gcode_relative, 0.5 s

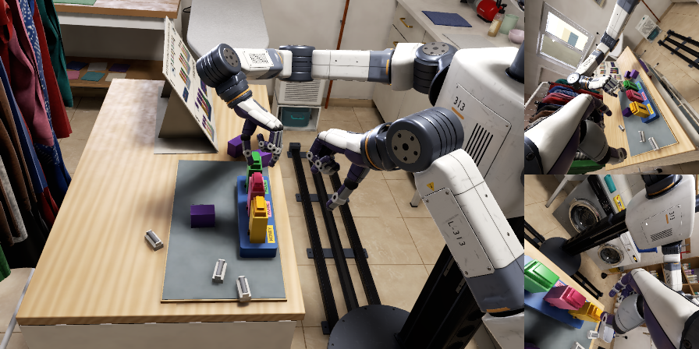R 503 -155 215, 12 40 -91, -95 30 0, 18, tips 15 24 124, 15 70 125, 7 43 74, -10 41 66, -22 39 60. L 471 75 333, 33 -13 -93, 4 99 -13, 44, tips 14 -6 124, 15 -87 125, 6 -43 74, -10 -40 66, -21 -39 59. Base. Camera 773 572 796, -28 -73 -62, -95 29 9

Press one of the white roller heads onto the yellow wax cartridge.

T1 G91 G1 X0.0 Y0.0 Z0.0 A0.0 B0.0 C0.0 S18.0
T2 G91 G1 X0.0 Y0.0 Z0.0 A0.0 B0.0 C0.0 S43.9
M100 (base) 0.2 1.6 -11.6
